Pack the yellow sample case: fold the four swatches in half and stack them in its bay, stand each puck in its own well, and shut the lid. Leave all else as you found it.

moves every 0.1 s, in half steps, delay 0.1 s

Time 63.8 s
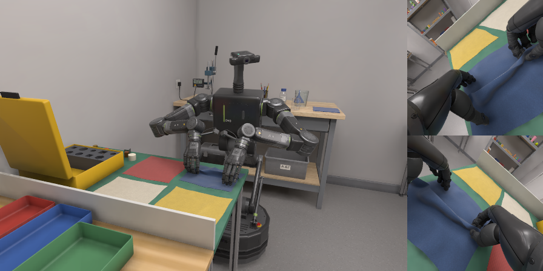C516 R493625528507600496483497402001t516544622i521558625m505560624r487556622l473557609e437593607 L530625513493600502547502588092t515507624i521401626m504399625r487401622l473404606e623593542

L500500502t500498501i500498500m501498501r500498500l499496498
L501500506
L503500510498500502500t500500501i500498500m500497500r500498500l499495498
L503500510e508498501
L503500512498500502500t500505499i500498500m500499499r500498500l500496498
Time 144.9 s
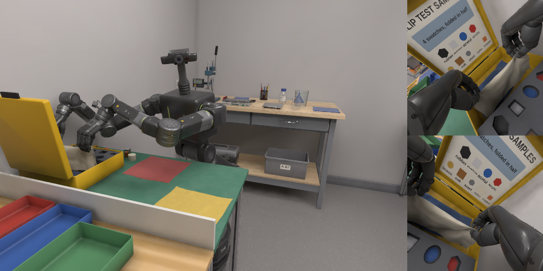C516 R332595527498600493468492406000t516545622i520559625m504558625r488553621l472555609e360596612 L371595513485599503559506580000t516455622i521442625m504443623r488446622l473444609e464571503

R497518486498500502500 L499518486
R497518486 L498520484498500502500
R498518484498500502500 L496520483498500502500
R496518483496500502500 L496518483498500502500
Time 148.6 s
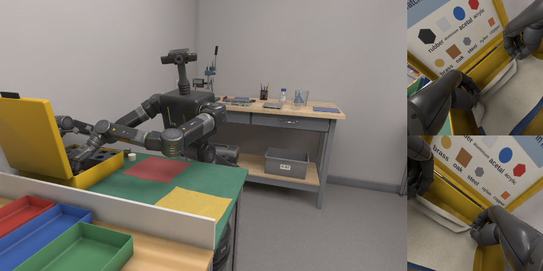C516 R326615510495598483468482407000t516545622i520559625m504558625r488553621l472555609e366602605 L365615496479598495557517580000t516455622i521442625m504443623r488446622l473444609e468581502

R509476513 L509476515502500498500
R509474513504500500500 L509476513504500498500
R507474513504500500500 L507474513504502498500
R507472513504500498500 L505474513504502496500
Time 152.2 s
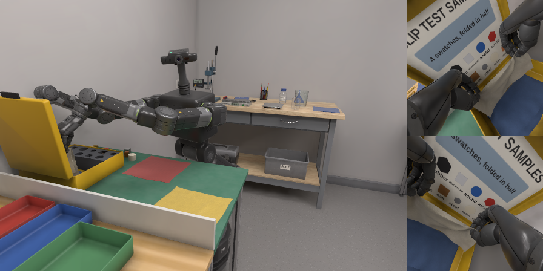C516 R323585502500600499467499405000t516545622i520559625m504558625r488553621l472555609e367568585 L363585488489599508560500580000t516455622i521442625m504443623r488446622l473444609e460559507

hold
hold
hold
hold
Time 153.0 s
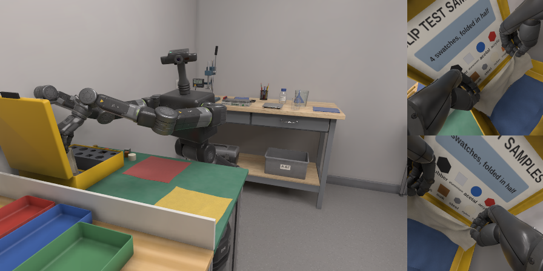C516 R323585502500600499467499405000t516545622i520559625m504558625r488553621l472555609e367568585 L363585488489599508560500580000t516455622i521442625m504443623r488446622l473444609e460559506

R501500494496500502500 L501500494496500504500
R499504490494500501500 L499502490496498504500
R501504490492500503500 L499502490495498506500
R501506490492500503500 L499506490493498505500
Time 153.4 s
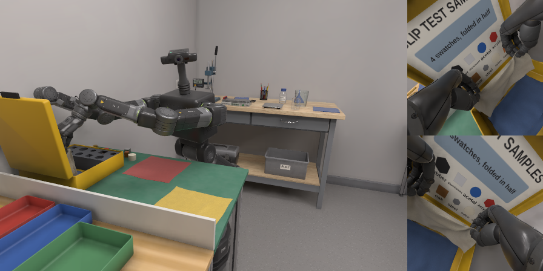C516 R322586500499600495467495406000t516545622i520559625m504558625r488553621l472555609e367570585 L362586486486599505560504580000t516455622i521442625m504443623r488446622l473444609e460560506

R499506490492500503500 L501506490493500505500
R501506490494500503500 L499504490493500505500
R501508492494500503500 L501506490493500505500
R501508494494500501500 L501508492
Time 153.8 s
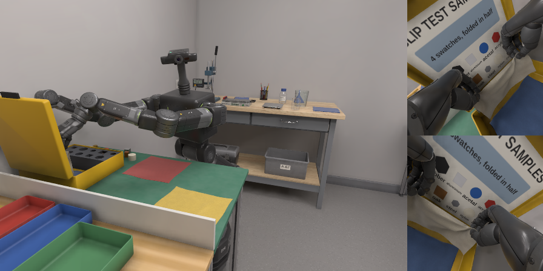C516 R322588497497599490468490406000t516545622i520559625m504558625r488553621l472555609e367573586 L361587483483599500559510580000t516455622i521442625m504443623r488446622l473444609e462562505

R500510496496500502500 L501508494498498502500
R502510498498500502500 L502508498498498502500
R502512498 L502510500
R504514500 L504510500
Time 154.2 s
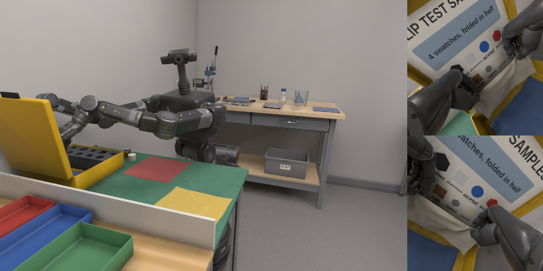C516 R321591496496599488468487406000t516545622i520559625m504558625r488553621l472555609e367575586 L361590483482598499558512580000t516455622i521442625m504443623r488446622l473444609e462564504

R504518500 L504512500
R504518502 L504512500
R504518502 L504512500
R504514500 L504510502
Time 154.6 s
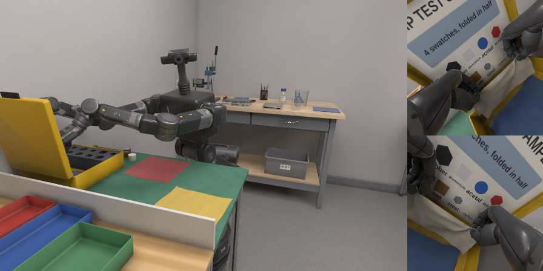C516 R321595496496599488468487406000t516545622i520559625m504558625r488553621l472555609e367578587 L361593482482598499558512580000t516455622i521442625m504443623r488446622l473444609e462565504

R504510502 L504508504
R505506507502500500500 L505504507502500498500
R507504511504500498500 L507502511
R507502515504500498500 L508502517504502496500
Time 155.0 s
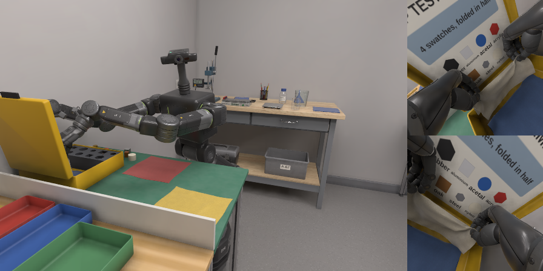C516 R322597497496599489468489406000t516545622i520559625m504558625r488553621l472555609e367580588 L361594484482598500558511580000t516455622i521442625m504443623r488446622l473444609e462566504

R508502517506500499500 L510502519504502496500
R508502517506500499500 L510500519506502497500
R508502517506500497500 L508500517506500497500
R508502517 L509502515504500496500
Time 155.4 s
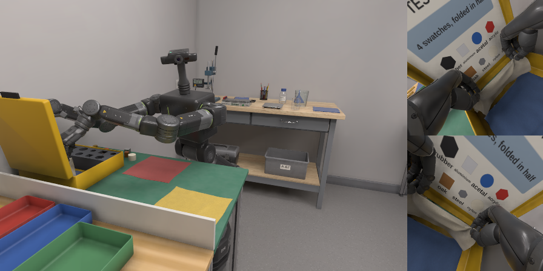C516 R323598501498600494467494406000t516545622i520559625m504558625r488553621l472555609e366581589 L363595488485599504559506580000t516455622i521442625m504443623r488446622l473444609e463567504

R507502515504500498500 L507502515504500496500
R507502513506500499500 L507502513
R507500511 L507500513504502498500
R507500513504500498500 L509500511
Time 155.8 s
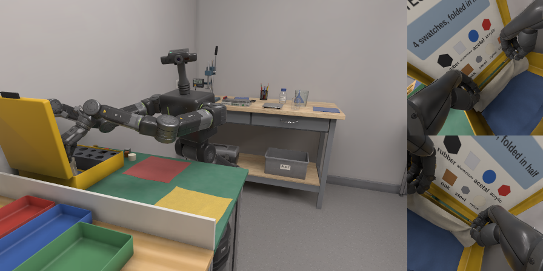C516 R324599503499600496467496406000t516545622i520559625m504558625r488553621l472555609e366582590 L363596490487599506560503580000t516455622i521442625m504443623r488446622l473444609e462567504

R507500513504500498500 L507498511502500496500
R507500511 L505500509502500496500
R507500509504500500500 L505498509
R505500507 L506498505502500500500
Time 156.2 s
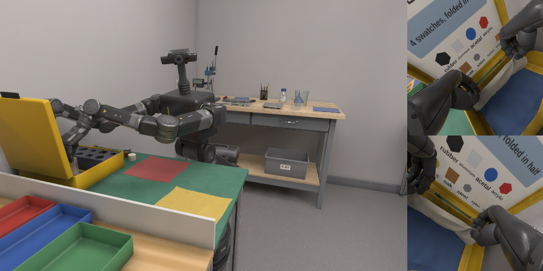C516 R324600506500600499467499405000t516545622i520559625m504558625r488553621l472555609e365583591 L364596492489599508560500580000t516455622i521442625m504443623r488446622l473444609e462567504

hold
hold
hold
R502498502 L502502500
R504500504 L500506500
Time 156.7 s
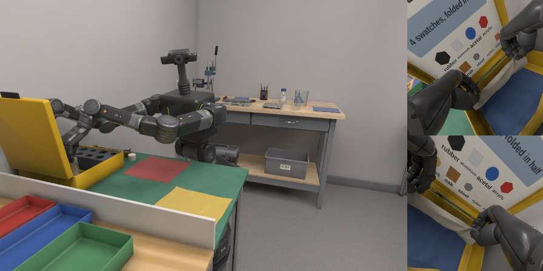C516 R325600506500600500467500405000t516545622i520559625m504558625r488553621l472555609e365583591 L364596492489599509560500580000t516455622i521442625m504443623r488446622l473444609e462568504

R506502505 L500510500
R506504505 L500508500
L500508498
R506500503 L501506494
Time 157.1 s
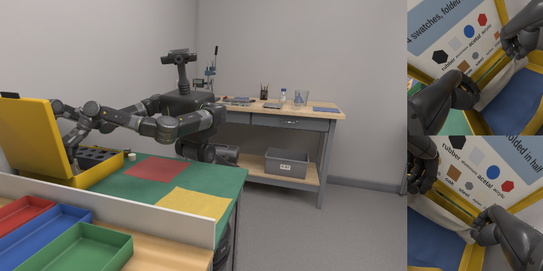C516 R325601507500600500467500405000t516545622i520559625m504558625r488553621l472555609e365585592 L364599492489599509560500580000t516455622i521442625m504443623r488446622l473444609e462569505

R506500503 L499504490
R504502504 L499504488
R504500504 L497502486
R504500504 L497504486
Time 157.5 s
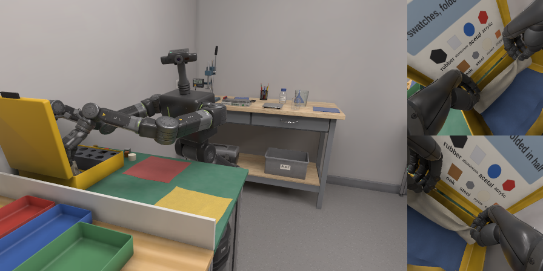C516 R325602507500600500467500405000t516545622i520559625m504558625r488553621l472555609e365586593 L363600490489599509560500580000t516455622i521442625m504443623r488446622l473444609e461569505

R506502505 L499504488
R506504505 L501508494
R505506509 L502510500e500500500
R505508511 L504512504
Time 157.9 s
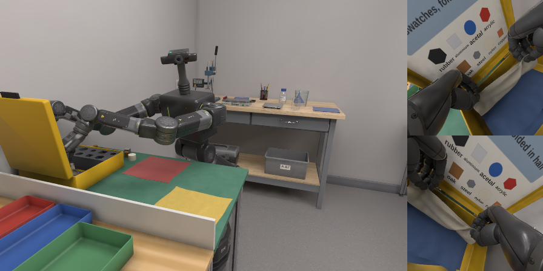C516 R326603508500600499467500405000t516545622i520559625m504558625r488553621l472555609e365587594 L362602488489599509560500580000t516455622i521442625m504443623r488446622l473444609e461569505

R507510511 L507508509
R507508509 L509508515
R505506509502500498500 L508508517
R505506509 L508508517
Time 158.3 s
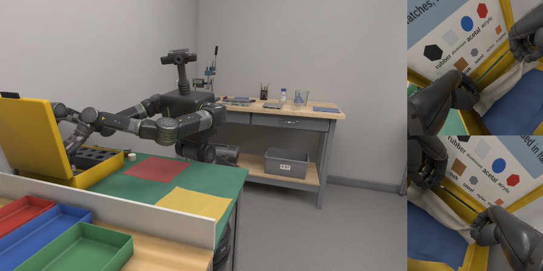C516 R326605510500600500467500405000t516545622i520559625m504558625r488553621l472555609e364590596 L363605491489599508560500580000t516455622i521442625m504443623r488446622l473444609e462571505

R505506509504500498500 L509506515
R507508511 L509508515
R507508511504500500500 L509508515
R507508511 L509510515
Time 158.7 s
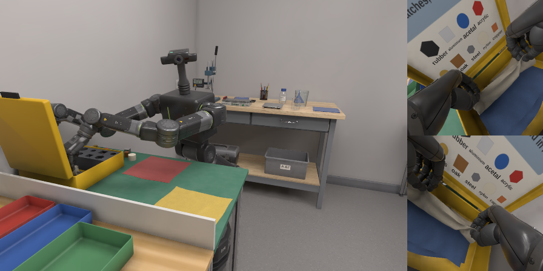C516 R327607512501600502467503405000t516545622i520559625m504558625r488553621l472555609e364591597 L364607494489599508560500580000t516455622i521442625m504443623r488446622l473444609e463573504

R505506511504500498500 L509508515
R505508511 L507510513502500498500
R507508511504500498500 L507508513
R507510511 L507510513
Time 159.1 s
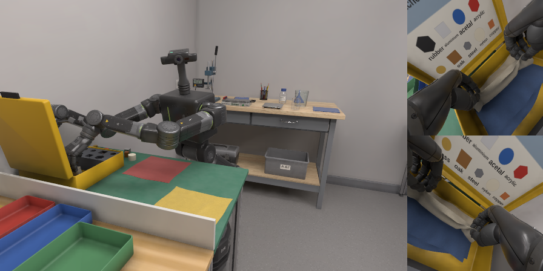C516 R328609514502600504467505406000t516545622i520559625m504558625r488553621l472555609e364592598 L365609496490599509560499580000t516455622i521442625m504443623r488446622l473444609e464574504

R507510511504500498500 L507510513
R507510511 L507510513502502498500
R507508511504500498500 L507508513
R507508511 L507508513502500498500
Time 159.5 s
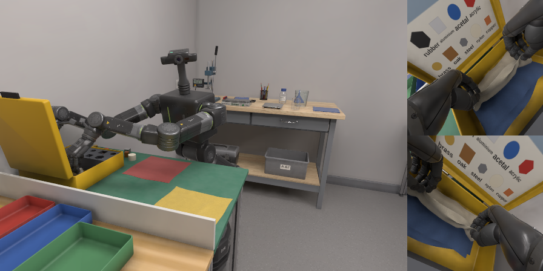C516 R329612516503600507467508406000t516545622i520559625m504558625r488553621l472555609e364594600 L366612499491599510561497579000t516455622i521442625m504443623r488446622l473444609e464576504

R507508511504500500500 L507510511
R505508511504500500500 L507510511502500498500
R505508511504500498500 L507510511
R505508511504500498500 L505508509
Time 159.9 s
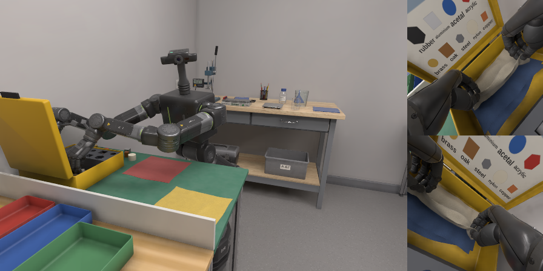C516 R329614518503599509467510406000t516545622i520559625m504558625r488553621l472555609e364595601 L367614501492599511560496580000t516455622i521442625m504443623r488446622l473444609e464577504

R507508511504500498500 L505510509502500500500
R505506509 L505508509504500498500
R505506509502500498500 L505508507
R505506509504500498500 L505506507
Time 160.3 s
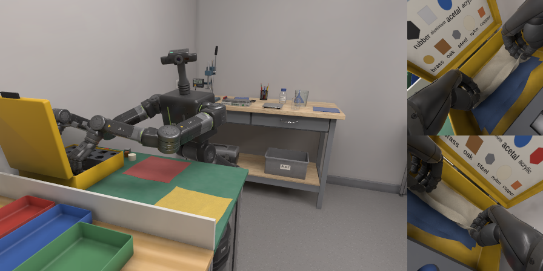C516 R330616521505599512468513406000t516545622i520559625m504558625r488553621l472555609e364596602 L367616503493599513561494579000t516455622i521442625m504443623r488446622l473444609e464579504

R505506507 L505506507
R505504507 L503504506502502498500
R506502505502500500500 L504502502
R504498502 L502500502500500500500
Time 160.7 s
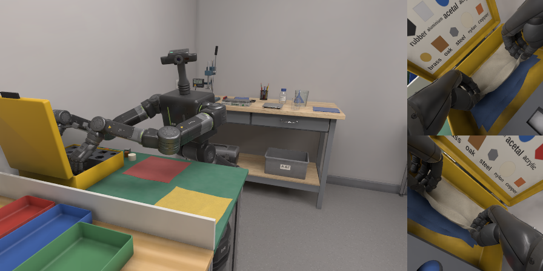C516 R330618522505599514468515406000t516545622i520559625m504558625r488553621l472555609e364597603 L367618504494599514561493579000t516455622i521442625m504443623r488446622l473444609e464580504

hold
hold
hold
R504498502 L504500502502500500500
R504500502502500498500 L506502505502500498500
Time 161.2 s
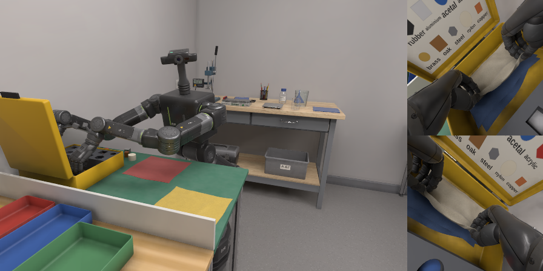C516 R331618522505599514468515407000t516545622i520559625m504558625r488553621l472555609e364597603 L367618504493599514561493579000t516455622i521442625m504443623r488446622l473444609e464580504

R504502504504500498500 L507504507502500498500
R504502502506500499500 L505504507502502498500
R504502504506500499500 L505506507
R504502502 L505504507502500498500
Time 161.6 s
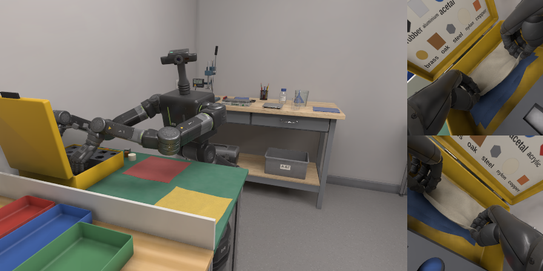C516 R331619523507598518468519407000t516545622i520559625m504558625r488553621l472555609e364596602 L368620505495599516561491578000t516454622i521442625m504443623r488446622l473444609e464581504

R504502502502500500500
hold
hold
hold
